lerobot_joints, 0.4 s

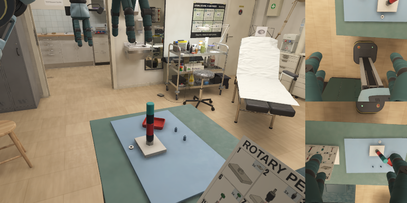R joints 145 13 -135 40 -36 115 107, 503 -218 1368, 0 0 -100, 0 100 0, 112, tips 19 -66 131, 19 66 131, -19 66 131, -19 -66 131. L joints 155 28 -128 81 -38 101 -51, 435 171 1308, 0 0 -100, 0 -100 0, 112, tips 19 66 131, 19 -66 131, -19 -66 131, -19 66 131. Torso joints 741. Base. Camera 355 -666 1407, 38 83 -41, 91 -42 2
{"right_j1.pos": 144.8, "right_j2.pos": 13.1, "right_j3.pos": -135.5, "right_j4.pos": 40.2, "right_j5.pos": -36.4, "right_j6.pos": 115.2, "right_j7.pos": 107.2, "right_grip.pos": 100, "right_thumb_x.pos": 18.6, "right_thumb_y.pos": -65.9, "right_thumb_z.pos": 131.2, "right_index_x.pos": 18.6, "right_index_y.pos": 65.7, "right_index_z.pos": 131.2, "right_middle_x.pos": -18.6, "right_middle_y.pos": 65.7, "right_middle_z.pos": 131.2, "right_ring_x.pos": -18.6, "right_ring_y.pos": -65.7, "right_ring_z.pos": 131.2, "left_j1.pos": 154.5, "left_j2.pos": 27.9, "left_j3.pos": -127.9, "left_j4.pos": 81.3, "left_j5.pos": -37.5, "left_j6.pos": 100.9, "left_j7.pos": -50.9, "left_grip.pos": 100, "left_thumb_x.pos": 18.6, "left_thumb_y.pos": 66.1, "left_thumb_z.pos": 131.0, "left_index_x.pos": 18.6, "left_index_y.pos": -66.1, "left_index_z.pos": 131.0, "left_middle_x.pos": -18.6, "left_middle_y.pos": -66.1, "left_middle_z.pos": 131.0, "left_ring_x.pos": -18.6, "left_ring_y.pos": 66.1, "left_ring_z.pos": 131.0, "t1.pos": 740.8, "forward.pos": 0.0, "left.pos": 0.0, "turn_left.pos": 0.0}

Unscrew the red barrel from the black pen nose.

{"right_j1.pos": 145.9, "right_j2.pos": 14.0, "right_j3.pos": -135.5, "right_j4.pos": 41.9, "right_j5.pos": -36.4, "right_j6.pos": 114.9, "right_j7.pos": 107.6, "right_grip.pos": 100, "right_thumb_x.pos": 18.6, "right_thumb_y.pos": -65.8, "right_thumb_z.pos": 131.2, "right_index_x.pos": 18.6, "right_index_y.pos": 65.7, "right_index_z.pos": 131.2, "right_middle_x.pos": -18.6, "right_middle_y.pos": 65.7, "right_middle_z.pos": 131.2, "right_ring_x.pos": -18.6, "right_ring_y.pos": -65.7, "right_ring_z.pos": 131.2, "left_j1.pos": 155.2, "left_j2.pos": 28.0, "left_j3.pos": -127.6, "left_j4.pos": 82.0, "left_j5.pos": -37.2, "left_j6.pos": 100.9, "left_j7.pos": -50.3, "left_grip.pos": 100, "left_thumb_x.pos": 18.6, "left_thumb_y.pos": 66.1, "left_thumb_z.pos": 131.0, "left_index_x.pos": 18.6, "left_index_y.pos": -66.1, "left_index_z.pos": 131.0, "left_middle_x.pos": -18.6, "left_middle_y.pos": -66.1, "left_middle_z.pos": 131.0, "left_ring_x.pos": -18.6, "left_ring_y.pos": 66.1, "left_ring_z.pos": 131.0, "t1.pos": 740.8, "forward.pos": 78.9, "left.pos": 57.1, "turn_left.pos": 1.5}
